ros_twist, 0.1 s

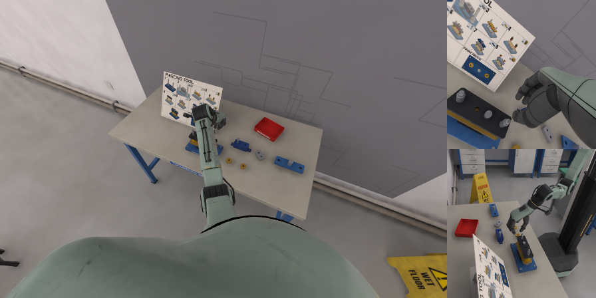R 649 400 982, 2 0 -100, 100 7 2, 25, tips 19 34 149, 31 78 150, 8 79 149, -13 48 80. Base. Camera 94 36 1713, 51 29 -81, 49 -87 0

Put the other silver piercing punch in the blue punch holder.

twist: {linear: {x: -0.094, y: 0.123, z: -0.022}, angular: {x: 0.02, y: 0.04, z: -0.01}}
gripper: {position: 0.025}
thumb: {thumb_x: 0.000, thumb_y: 0.000, thumb_z: 0.000}
index: {index_x: 0.000, index_y: 0.000, index_z: 0.000}
middle: {middle_x: 0.000, middle_y: 0.000, middle_z: 0.000}
ring: {ring_x: 0.000, ring_y: 0.000, ring_z: 0.000}
cmd_vel: {linear: {x: 0.000, y: 0.000}, angular: {z: 0.00}}
